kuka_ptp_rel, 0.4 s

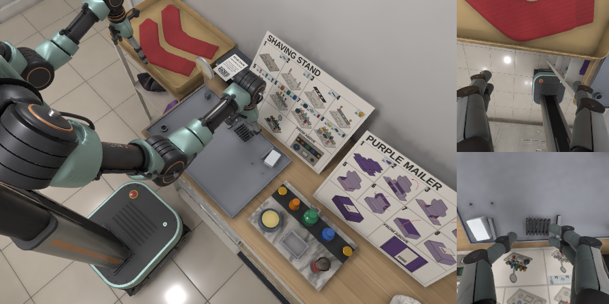R joints 23 5 69 5 -93 -87, 545 -268 96, 0 2 -100, 7 100 2, 51, tips 0 -35 145, 12 34 147, -12 34 146. L joints 14 -1 92 -1 -106 90, 494 234 148, -1 0 -100, 0 -100 0, 126, tips 0 75 145, 12 -74 147, -12 -74 147. Torso joints 880. Base. Camera 120 -574 1032, 31 28 -91, 66 -75 0

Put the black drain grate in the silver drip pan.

R: PTP_REL {A1 -0.56, A2 0.06, A3 1.06, A4 0.08, A5 -0.35, A6 0.07}
R: GRIP(51.9)
L: PTP_REL {A1 -0.47, A2 -0.01, A3 0.85, A4 -0.02, A5 -0.23, A6 -0.02}
SET_base({forward 45.3, left 34.1, turn_left -5.31})
